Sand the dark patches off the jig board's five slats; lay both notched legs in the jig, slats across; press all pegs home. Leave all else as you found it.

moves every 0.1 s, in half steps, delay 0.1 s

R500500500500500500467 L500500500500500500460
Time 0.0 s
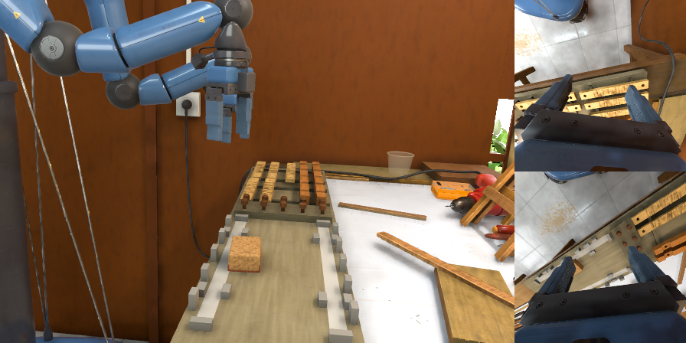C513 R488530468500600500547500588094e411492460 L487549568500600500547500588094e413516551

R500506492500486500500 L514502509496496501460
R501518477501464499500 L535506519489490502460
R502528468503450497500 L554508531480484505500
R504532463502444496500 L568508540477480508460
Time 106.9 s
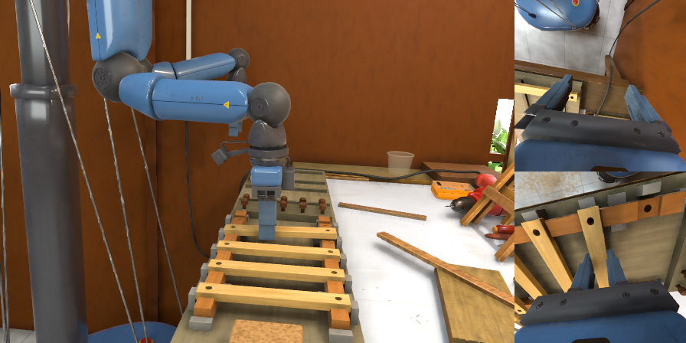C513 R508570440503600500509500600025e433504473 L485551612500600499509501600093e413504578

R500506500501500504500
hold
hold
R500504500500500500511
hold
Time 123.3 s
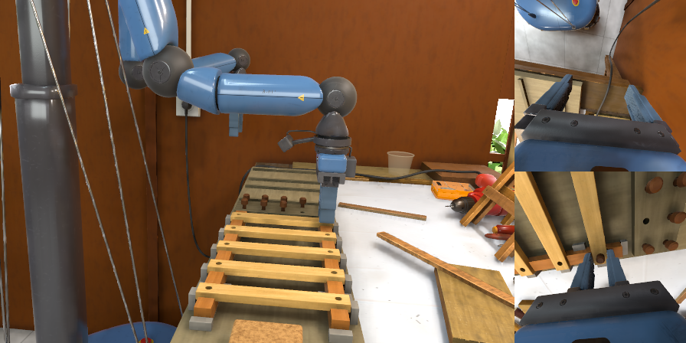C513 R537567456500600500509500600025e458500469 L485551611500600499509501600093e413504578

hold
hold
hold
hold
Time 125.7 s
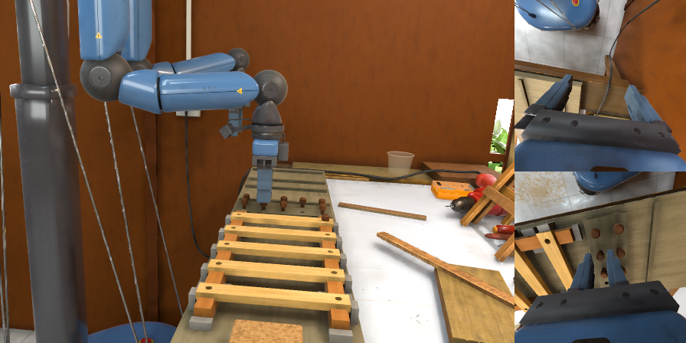C513 R507566479500600500509500600025e427504473 L485551611500600499509501600093e413504578

R500506500
hold
hold
R499500499500500500475
R500502500
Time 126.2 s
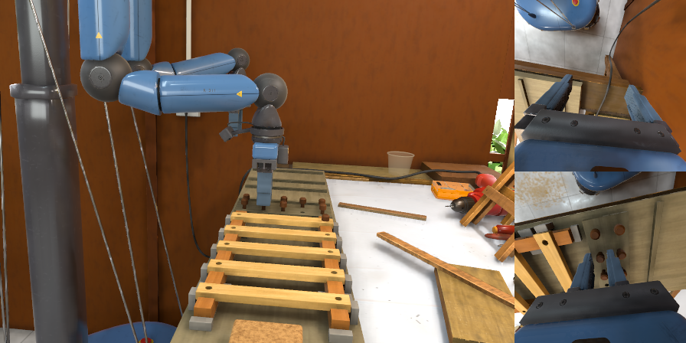C513 R507567479501600500509500600025e427504473 L485551612500600499509501600093e413504578

hold
R500500500
hold
hold
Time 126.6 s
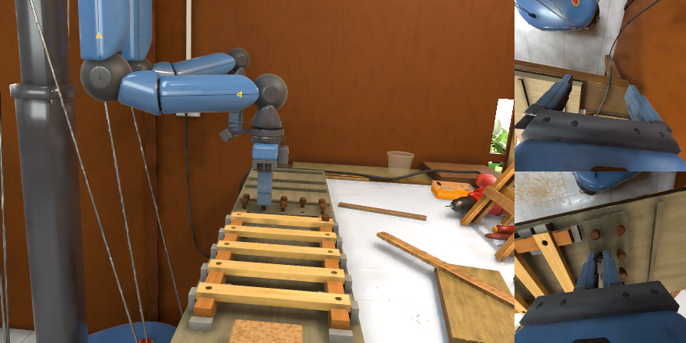C513 R507567479500600500509500600013e427504473 L485551612500600499509501600093e413504578

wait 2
R500474500
R499448499
R492444488
R482452475
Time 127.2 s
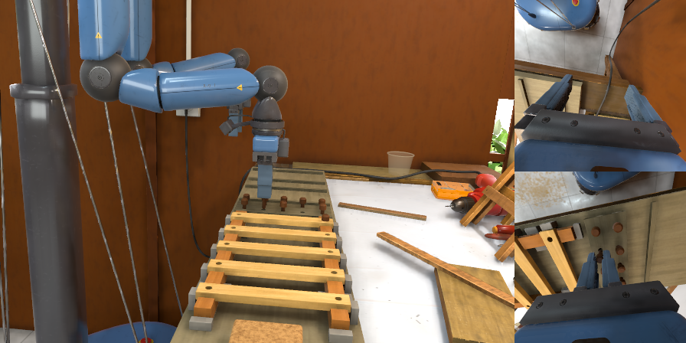C513 R507562479501600500509500600013e427504473 L485551611500600499509501600093e413504578

R466472449
R453492429
R455500432499500499500
R465500445
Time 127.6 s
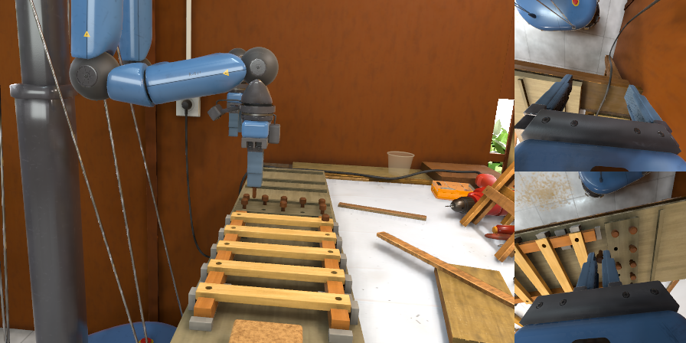C513 R500555468501600501509499600013e420503474 L485551612500600499509501600093e413504578

R478500465
R486500483
R496500493
hold
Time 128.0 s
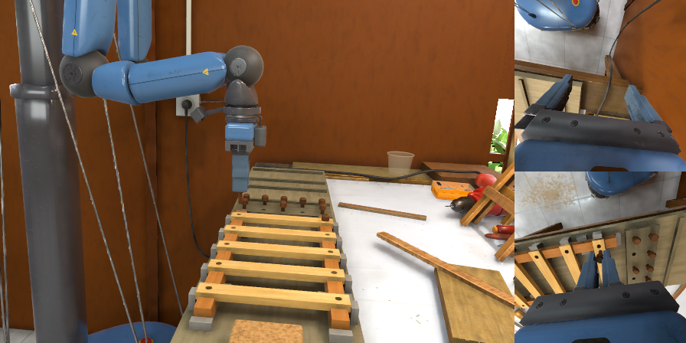C513 R495555460501600500509500600013e416503477 L485551611500600499509501600093e413504578

R500500500
hold
R500502500
R500510500
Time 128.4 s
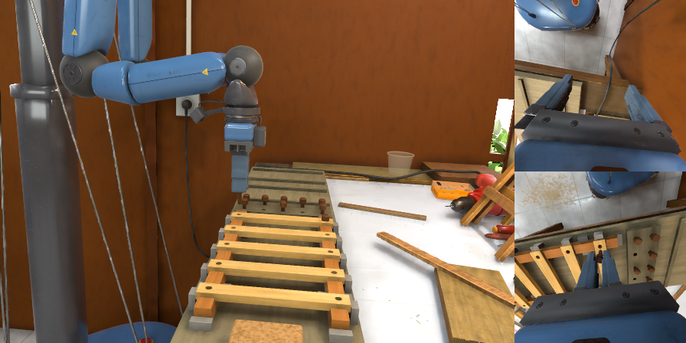C513 R495555460501600500509500600013e416503477 L485551611500600499509501600093e413504578

R500518500500500503500
R500522500
R500520500
R500518500
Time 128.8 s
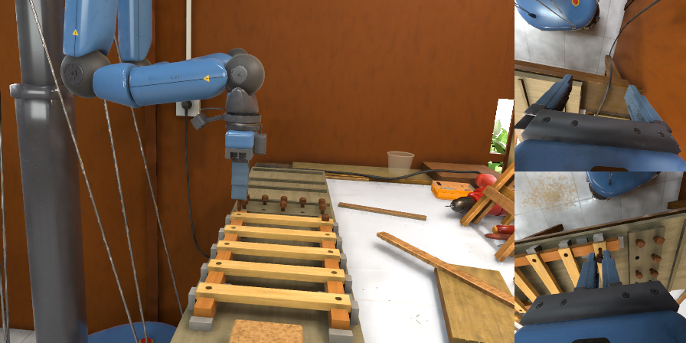C513 R495559460500600500509500600013e416503477 L485551612500600499509501600093e413504578

R500518500
R500524500
R500528500
R500532500
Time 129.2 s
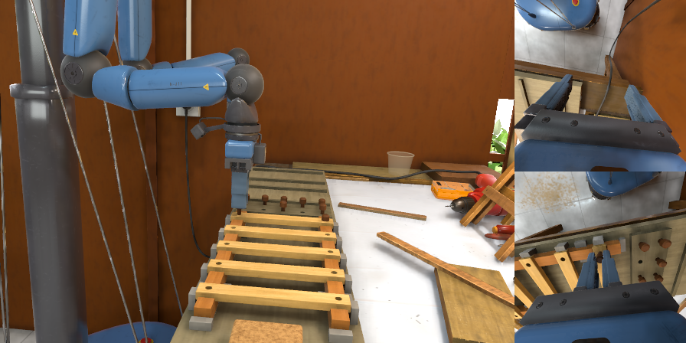C513 R495564460500600500509500600013e416503477 L485551612500600499509501600093e413504578

R500534500
R500530500
R500520500501500501511
R499508499
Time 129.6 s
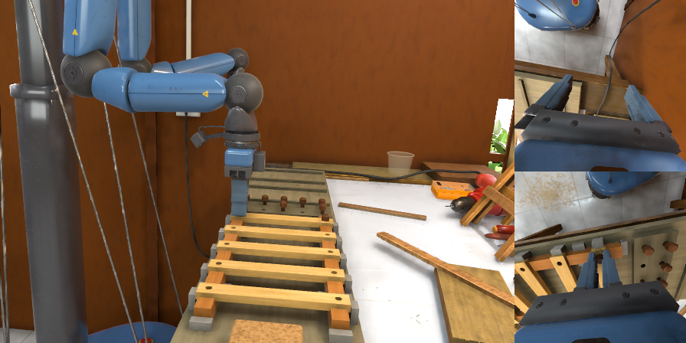C513 R495567460501600500509500600013e417503476 L484551612500600499509501600093e413504578

R499498499
R500496500
R499496501
hold
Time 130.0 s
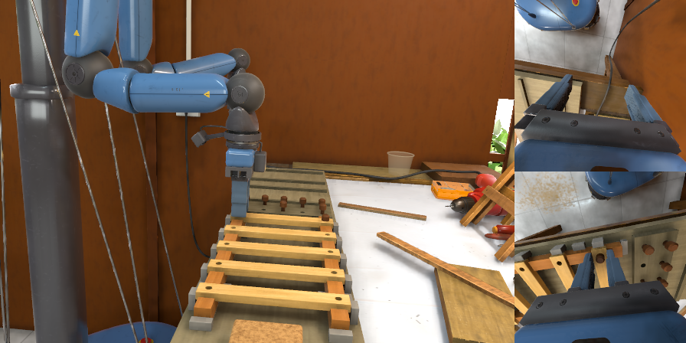C513 R495567460500600500509500600025e417503477 L485551611500600499509501600093e413504578

R497496500
hold
hold
hold
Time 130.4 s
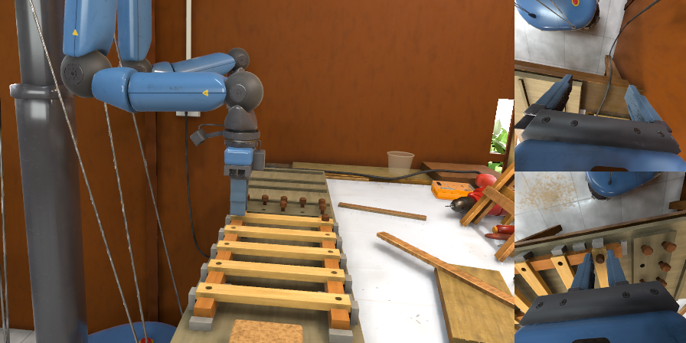C513 R494566460500600500509500600025e417503477 L485551612500600499509501600093e413504578

R503478500
R508458506
R528468523
R553486541
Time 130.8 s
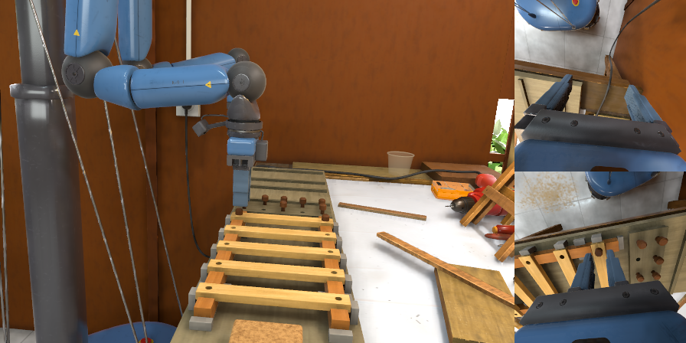C513 R496561461500600500509500600025e417503476 L485551611500600499509501600093e413504578

R576496557
R591500568
R597500571
R593500569
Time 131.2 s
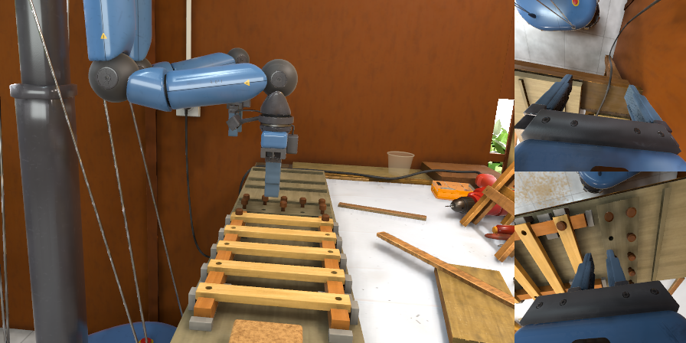C513 R514560474500600500509500600025e431504473 L485551611500600499509501600093e413504578

R575506559
R551512543
R526514522
R510512507
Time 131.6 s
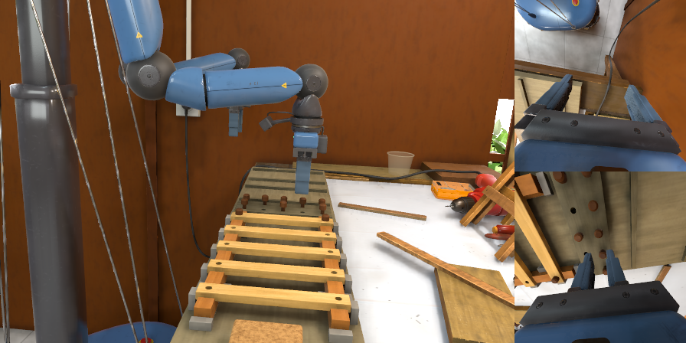C513 R528562486499600500509500600025e448502475 L485551612500600499509501600093e413504578

R503508500
hold
hold
hold
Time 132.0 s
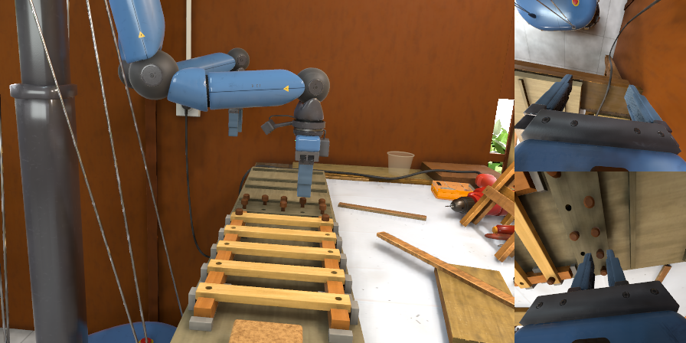C513 R529563486500600500509500600025e450502476 L485551611500600499509501600093e413504578

R500508500
R499516499
R499516499
R500512500
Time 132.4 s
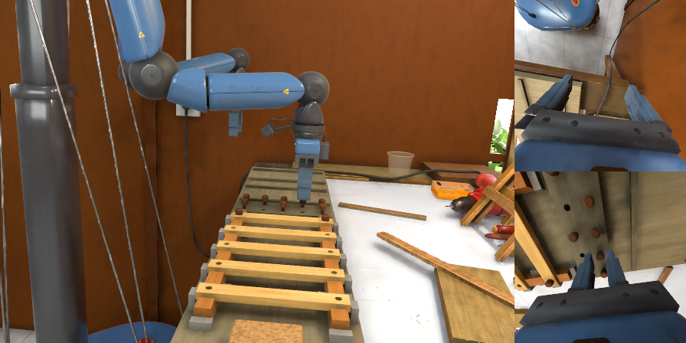C513 R529566486500600500509500600025e450502476 L485551612500600499509501600093e413504578

R500506500
hold
hold
R500500500499500499475
R500502500
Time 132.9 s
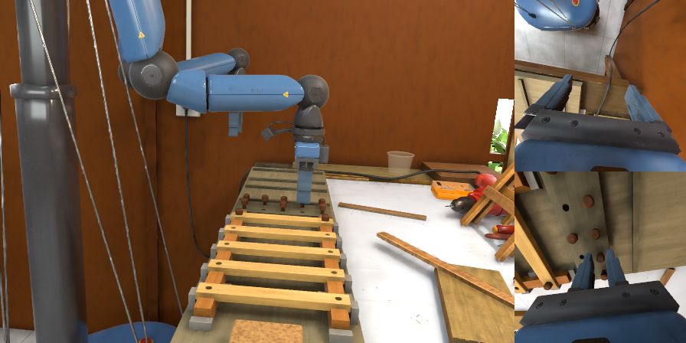C513 R529567486500600500509500600025e450502476 L485551612500600499509501600093e413504578

hold
hold
hold
hold
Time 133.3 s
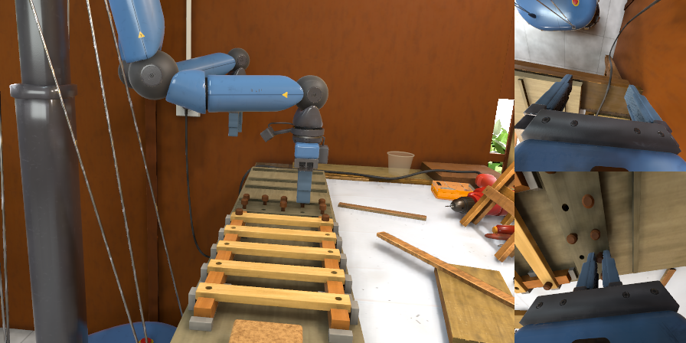C513 R529567486500600500509500600013e450502476 L485551611500600499509501600093e413504578

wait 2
R500472500
R500446497
R500444486
R502454468
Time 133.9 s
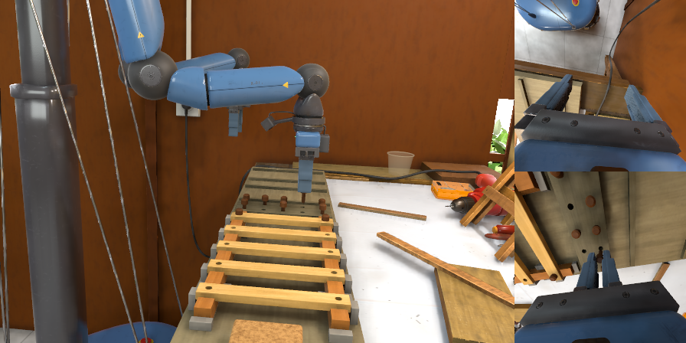C513 R529560485501600500509500600013e449502476 L485551612500600499509501600093e413504578

R508472435
R511492407
R513500394
R515500390
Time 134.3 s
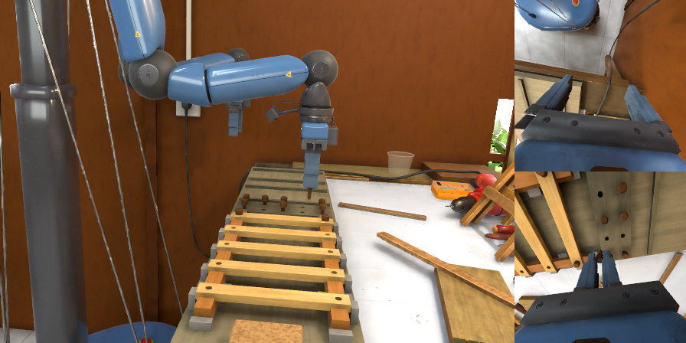C513 R531555469500600500509500600013e450502473 L485551612500600499509501600093e413504578

R513500389
R512500393499500499500
R510500411
R509498431
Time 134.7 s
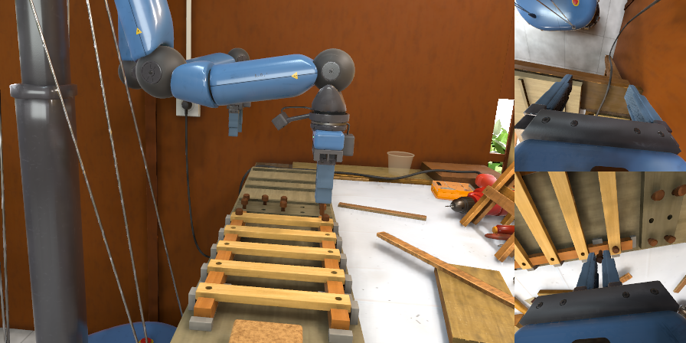C513 R534555446501600500509500600013e456500467 L485551611500600499509501600093e413504578

R507498458
R504500477
R500500492
hold
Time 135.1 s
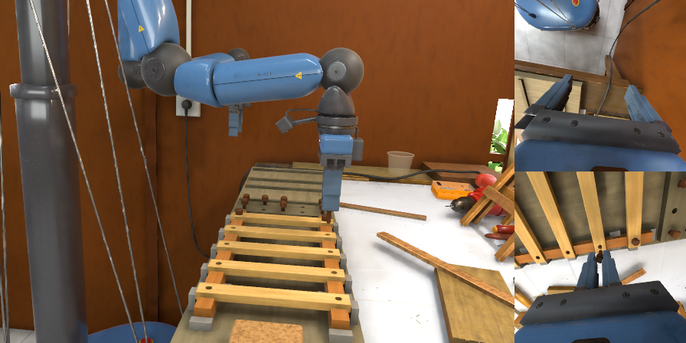C513 R535555437501600500509500600013e459499464 L485551611500600499509501600093e413504578

hold
hold
R500510500
R499520501501500501500
R500522500
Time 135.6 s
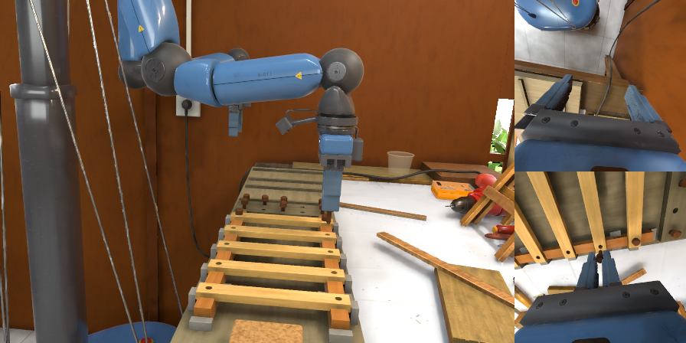C513 R535556437501600500509500600013e459499464 L485551612500600499509501600093e413504578

R500520500
R500518500
R500518500
R500522500
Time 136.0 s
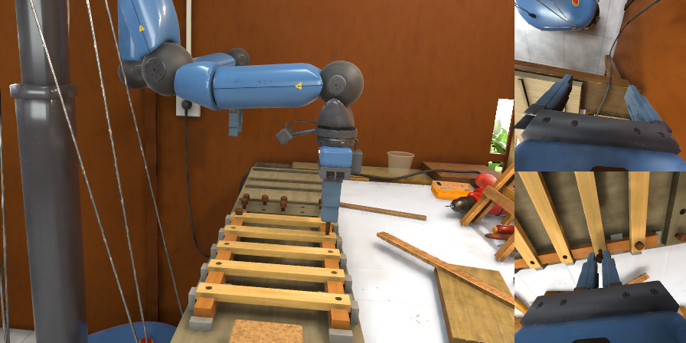C513 R535561437500600500509500600013e459499464 L485551611500600499509501600093e413504578

R500528500
R500532500
R500534500
R499530501
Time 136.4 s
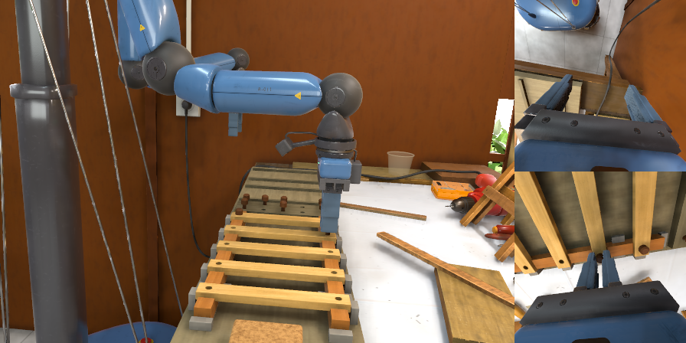C513 R535565437500600500509500600013e460499463 L484551612500600499509501600093e413504578

R497520500500500500512
R497508500
R497498500
R497496500
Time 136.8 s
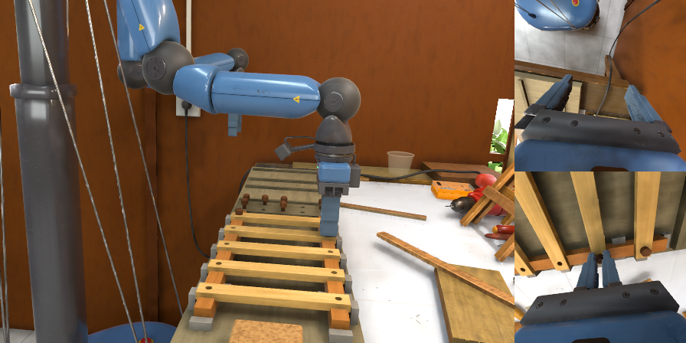C513 R535567437501600500509500600013e460499463 L484551612500600499509501600093e413504578

hold
hold
hold
hold
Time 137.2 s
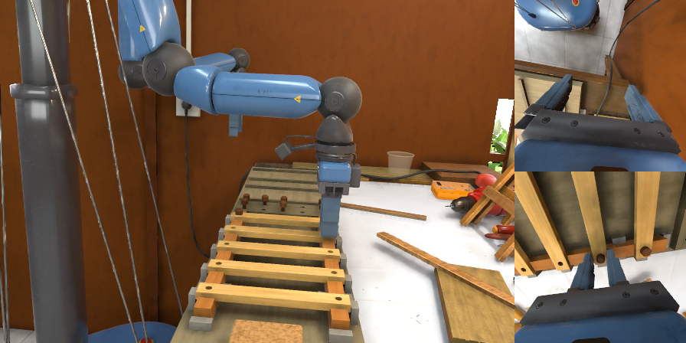C513 R535566437501600500509500600025e459499463 L485551611500600499509501600093e413504578

hold
hold
hold
R499476501
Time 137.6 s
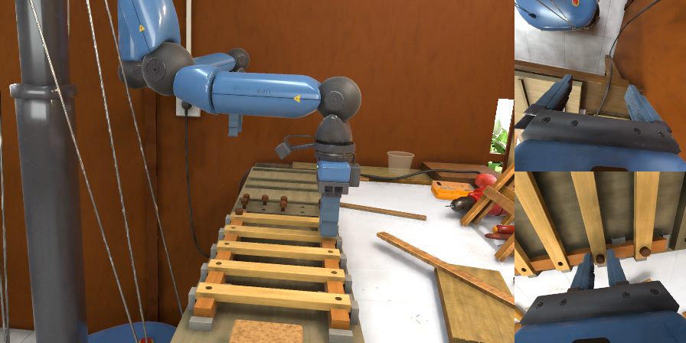C513 R535566437500600500509500600025e459499463 L485551611500600499509501600093e413504578

R495458510
R482468533
R466486563
R454496588
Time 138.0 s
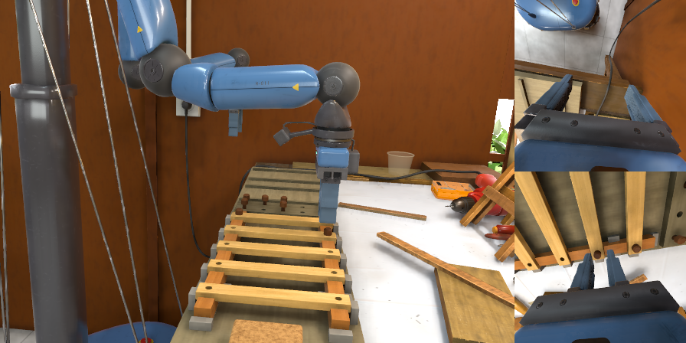C513 R533560440501600500509500600025e457500465 L485551611500600499509501600093e413504578

R446500600
R442500607
R443500609
R442502607
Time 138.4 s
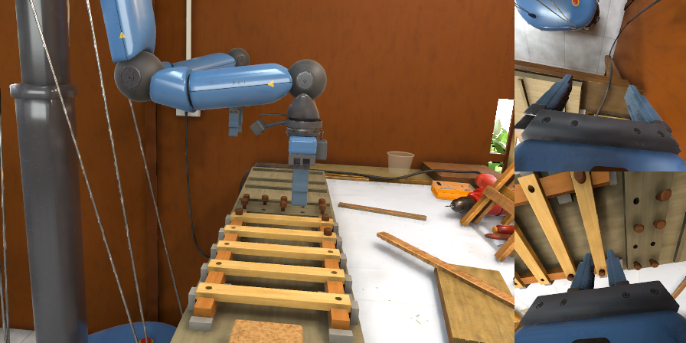C513 R522560462501600500509500600025e442503472 L485551612500600499509501600093e413504578

R445502602
R455508584
R468514563501500501500
R483518535
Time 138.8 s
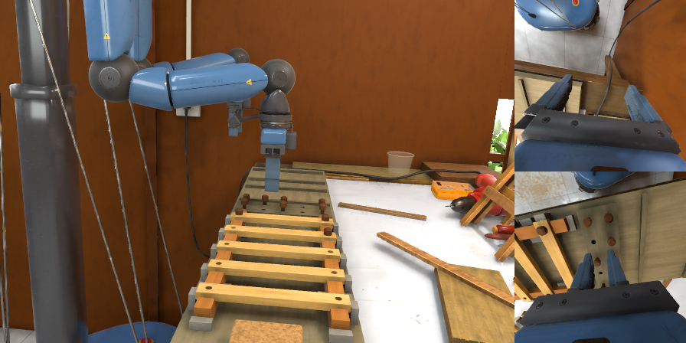C513 R510560483501600499509501600025e430504473 L485551612500600499509501600093e413504578

R495516513
R499510501
hold
hold
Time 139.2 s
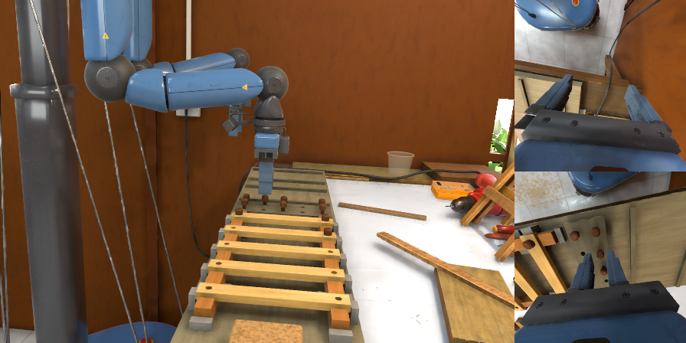C513 R508564488500600500509500600025e429504473 L485551612500600499509501600093e413504578

hold
R500506500
R500514500
R500516500
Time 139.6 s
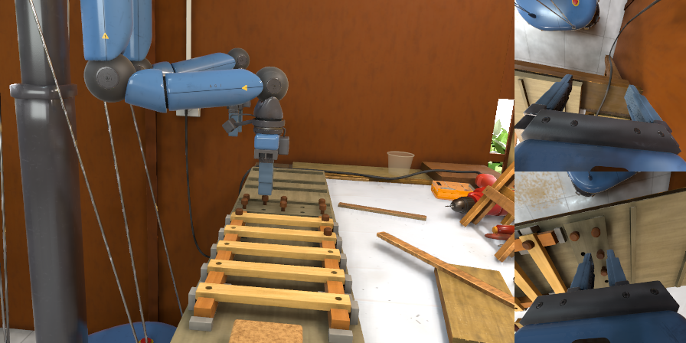C513 R508564488500600500509500600025e429504473 L485551612500600499509501600093e413504578

R500514500
hold
R500502500
R500500500500500500475
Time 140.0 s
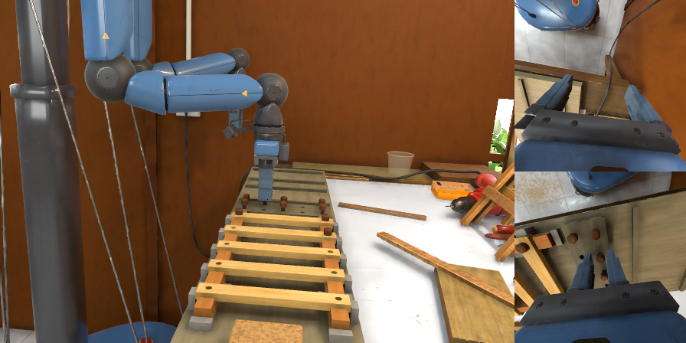C513 R508567488500600500509500600025e429504473 L485551611500600499509501600093e413504578

R500500500
hold
hold
hold
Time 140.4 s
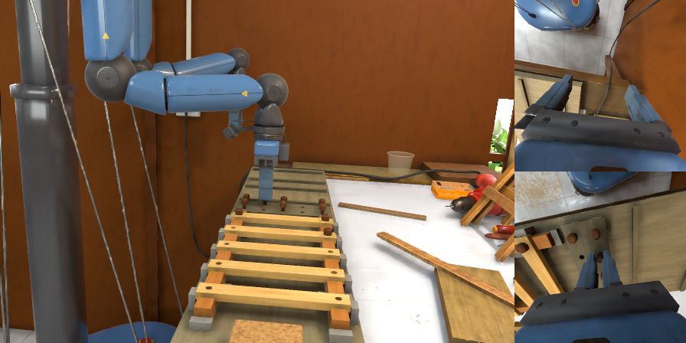C513 R508567488500600500509500600013e429504473 L485551612500600499509501600093e413504578

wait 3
R500474500
R499448499
R495444486
R488454467
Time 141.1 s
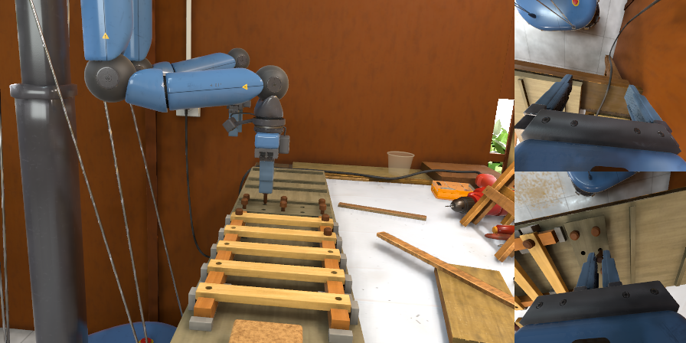C513 R508561488500600500509500600013e429504473 L485551611500600499509501600093e413504578

R479472437
R472490411
R465500398499500499500
R464502394
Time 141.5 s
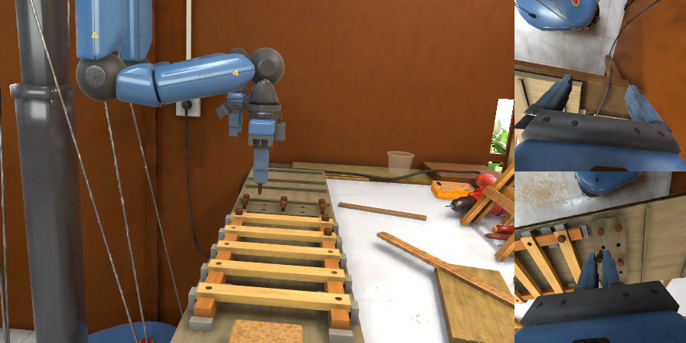C513 R504555475500600501509499600013e424504473 L485551612500600499509501600093e413504578

R465502393
R466500397499500499500
R473500413
R479500434
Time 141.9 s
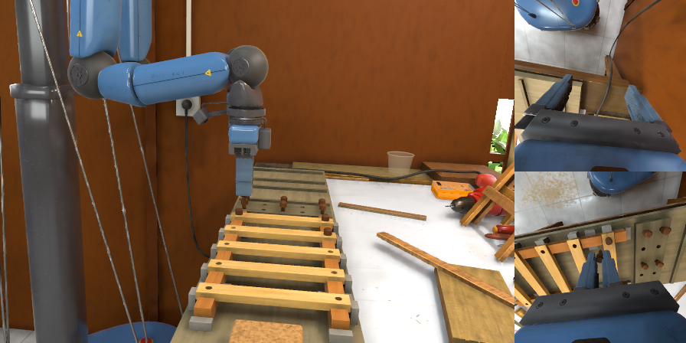C513 R496555452502600501509499600013e420503477 L485551611500600499509501600093e413504578

R487500457497500500500
R494502476
hold
R500500497
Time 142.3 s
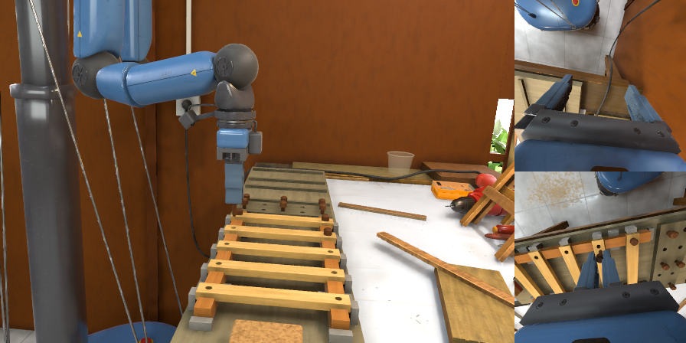C513 R493555441502600500509500600013e421503479 L485551611500600499509501600093e413504578

hold
hold
R497508500500500503500
R497518500
R500520500500500503500
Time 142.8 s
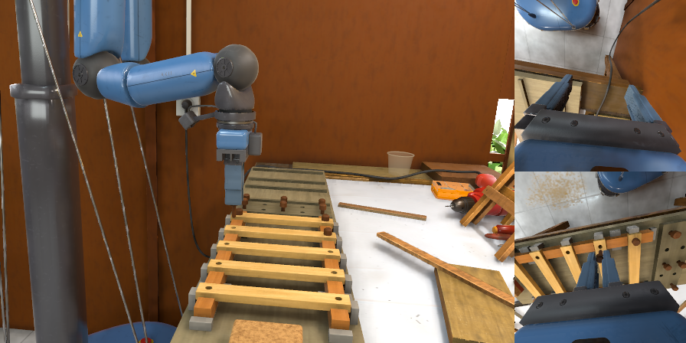C513 R492556441501600500509500600013e421503479 L485551612500600499509501600093e413504578

R500520500
R500520500
R500520500
R500522500
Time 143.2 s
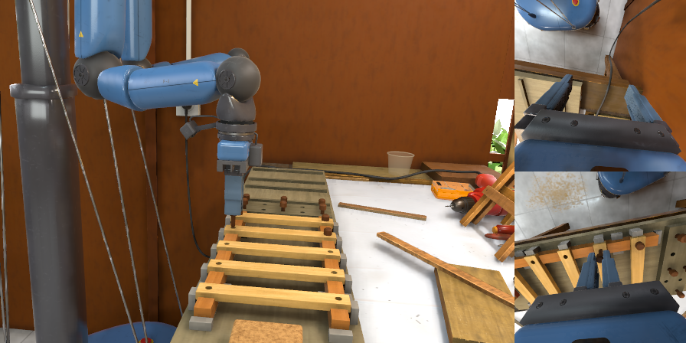C513 R492561441500600500509500600013e422503478 L485551611500600499509501600093e413504578

R500526500
R500532500
R500536500
R499528499
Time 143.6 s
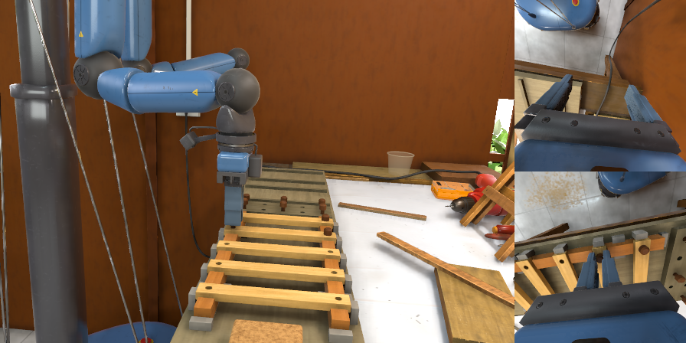C513 R493566441500600500509500600013e422503478 L485551612500600499509501600093e413504578

R499520499500500500511
R499508499
R497498500
R497496500
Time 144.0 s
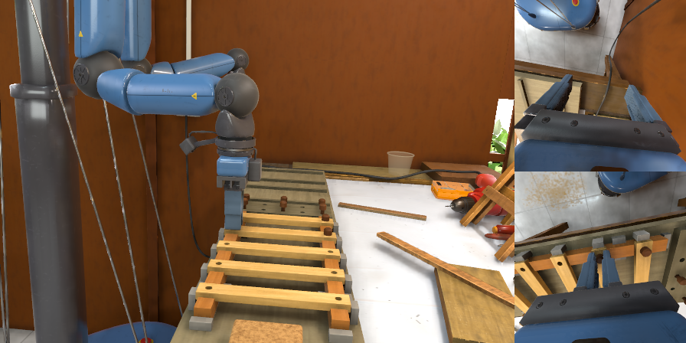C513 R493567441501600500509500600013e422503478 L484551612500600499509501600093e413504578

hold
hold
hold
hold
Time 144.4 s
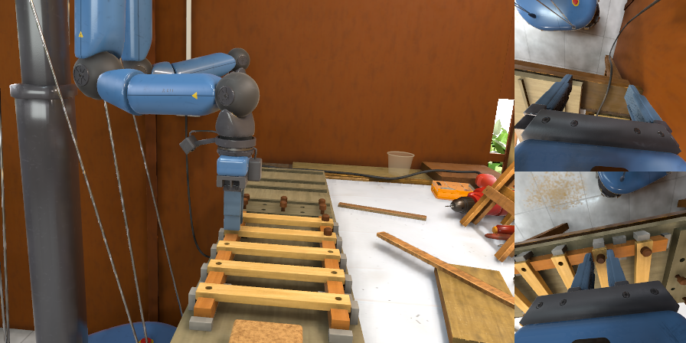C513 R492566441500600500509500600025e422503478 L485551611500600499509501600093e413504578

R501500499
hold
hold
hold
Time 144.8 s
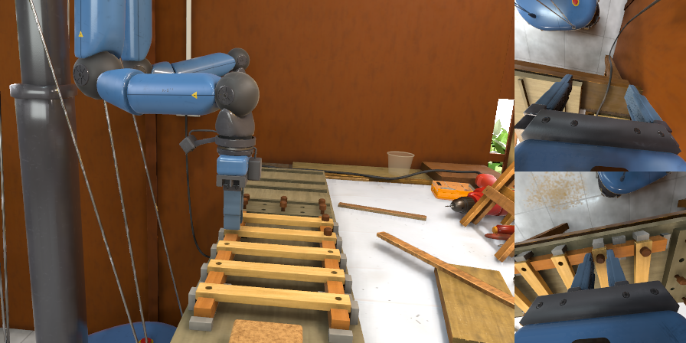C513 R493566441500600500509500600025e422503478 L485551611500600499509501600093e413504578

R500476503
R505458509
R522468532
R541486558
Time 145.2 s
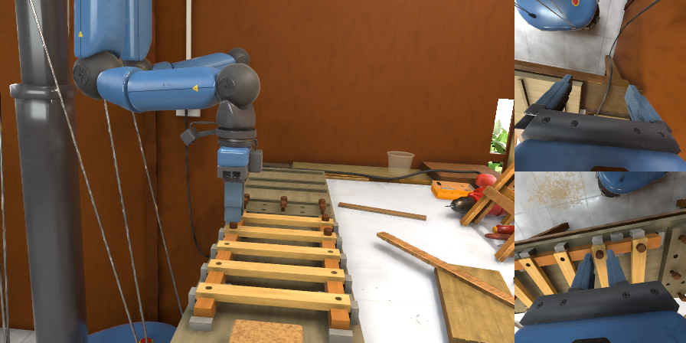C513 R493562442500600500509500600025e422503478 L485551612500600499509501600093e413504578

R556496579
R565500595
R569500603
R566500600
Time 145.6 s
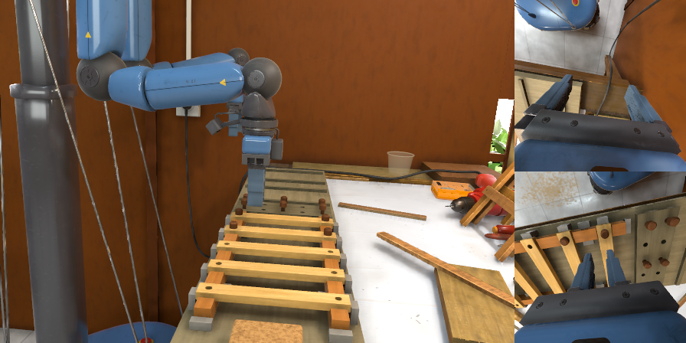C513 R504560458500600499509501600025e426504474 L485551611500600499509501600093e413504578

R556506582
R541514561
R523516533
R508514512
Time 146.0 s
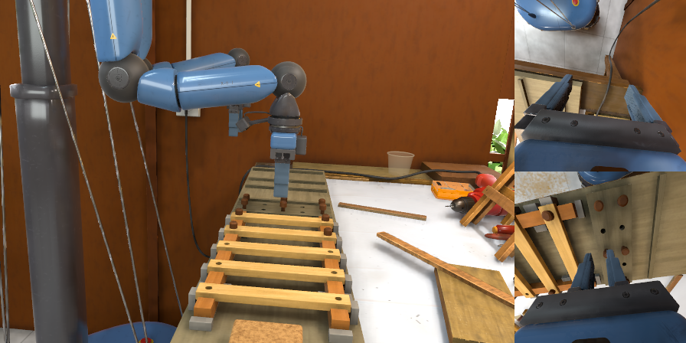C513 R516562477500600499509501600025e436504474 L485551612500600499509501600093e413504578

R500508500
hold
R500500500
hold
